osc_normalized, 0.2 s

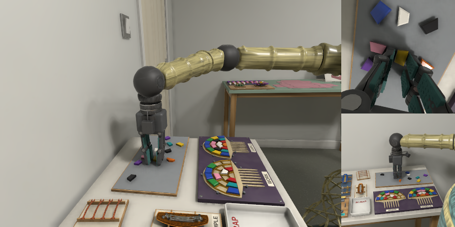R 837 186 29, 0 0 -100, -100 5 0, 24. Camera 689 742 338, 16 -94 -29, -99 -15 -4

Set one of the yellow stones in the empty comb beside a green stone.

[-0.004, -0.004, -0.003, 0.000, 0.000, 0.000, 0.76]
